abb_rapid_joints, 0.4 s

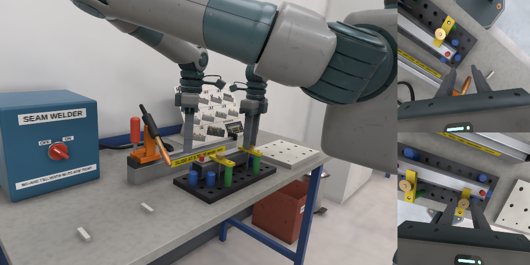R joints 89 34 -99 128 -96 83 -94, 452 -117 121, 0 0 -100, 15 -99 0, 39. L joints 110 35 -119 124 95 -67 -52, 494 155 157, 0 0 -100, -70 71 0, 44. Torso joints 770. Base. Camera -98 726 444, 67 -69 -28, -71 -71 6
T_ROB_R: MoveAbsJ [89.2,34.1,-98.7,128.4,-96.5,83.0,-94.1], vmax, fine, tool0;
T_ROB_R: g_MoveTo 38.9;
T_ROB_L: MoveAbsJ [109.9,34.8,-118.6,123.5,94.7,-67.2,-51.8], vmax, fine, tool0;
T_ROB_L: g_MoveTo 44.2;
Set_torso [769.8];
Set_base [0.0,0.0,0.0];

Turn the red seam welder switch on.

T_ROB_R: MoveAbsJ [91.1,33.8,-100.8,128.6,-96.2,81.3,-152.4], vmax, fine, tool0;
T_ROB_L: MoveAbsJ [110.0,34.9,-118.6,123.5,94.7,-67.3,-51.8], vmax, fine, tool0;
